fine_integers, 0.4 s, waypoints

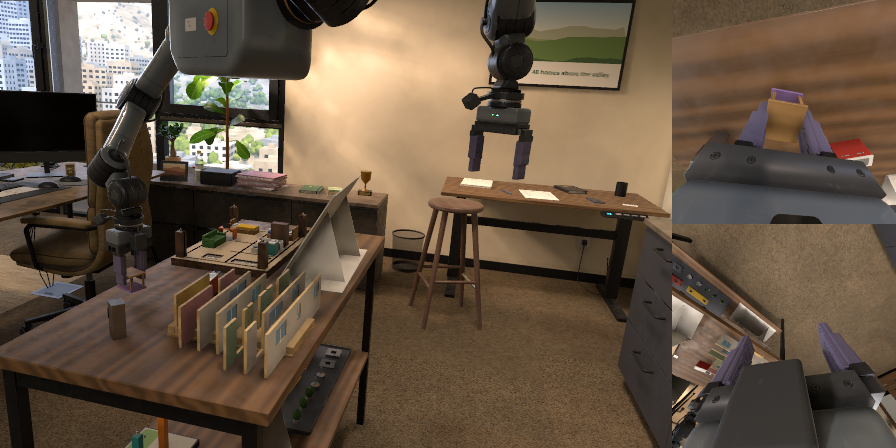R 367 -388 402, 0 0 -100, 0 -100 0, 94. L -166 238 73, 0 0 -100, 96 30 0, 43. Base. Camera -552 -998 544, 62 74 -25, 78 -63 5
36679,-38846,40221,-31413,1,-3,9400,-16634,23759,7336,-18607,-25262,10,4282,0,0,0

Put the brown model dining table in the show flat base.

36676,-38849,40222,-31417,2,-1,9400,-2399,32033,8078,-16534,-26699,30,3307,-6,-1,0
